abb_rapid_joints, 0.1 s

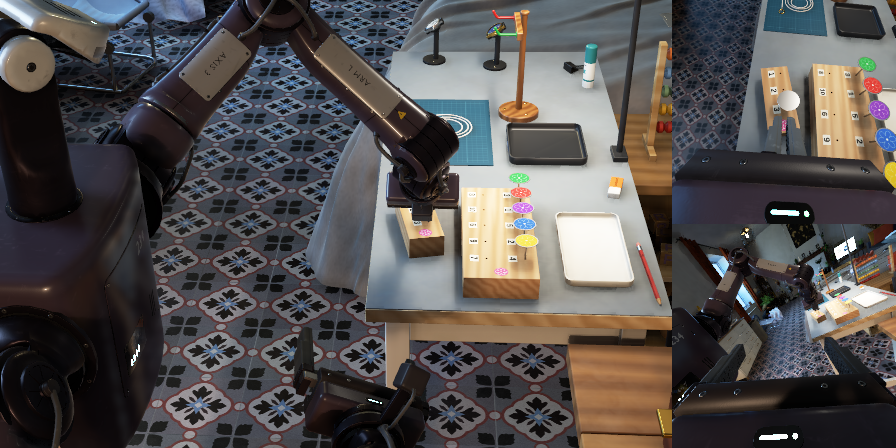R joints 33 62 -26 122 -42 45 -91, 388 -50 285, -14 99 -7, 90 10 -42, 110. L joints -44 137 11 100 -71 -9 39, 451 554 103, 2 69 -73, 100 -2 0, 6. Torso joints 652. Camera 468 -921 1014, -9 84 -54, 100 9 -4
T_ROB_R: MoveAbsJ [32.6,62.1,-26.5,122.4,-42.1,45.5,-91.0], vmax, fine, tool0;
T_ROB_R: g_MoveTo 110.0;
T_ROB_L: MoveAbsJ [-43.8,137.0,11.0,100.0,-70.9,-8.8,39.2], vmax, fine, tool0;
T_ROB_L: g_MoveTo 5.9;
Set_torso [651.9];

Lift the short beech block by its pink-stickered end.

T_ROB_L: MoveAbsJ [-50.9,139.7,14.7,93.6,-72.9,-3.5,44.5], vmax, fine, tool0;
T_ROB_L: g_MoveTo 39.4;
